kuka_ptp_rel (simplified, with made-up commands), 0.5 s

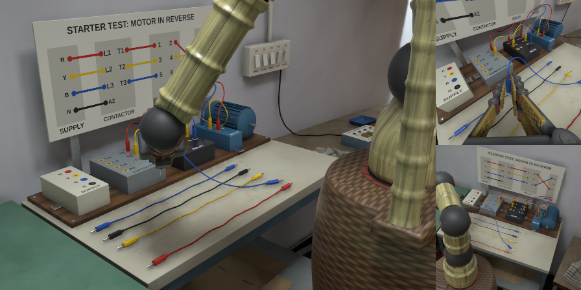R joints -43 -6 83 71 -77 58 -40, 551 179 139, 66 -52 -55, -61 -79 2, 11. Torso joints 302. Base. Camera -239 847 561, 63 -69 -35, -74 -67 -1

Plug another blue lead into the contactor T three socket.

PTP_REL {A1 13.70, A2 0.65, A3 12.24, A4 -3.35, A5 -44.45, A6 7.70, A7 19.51}
GRIP(0.0)
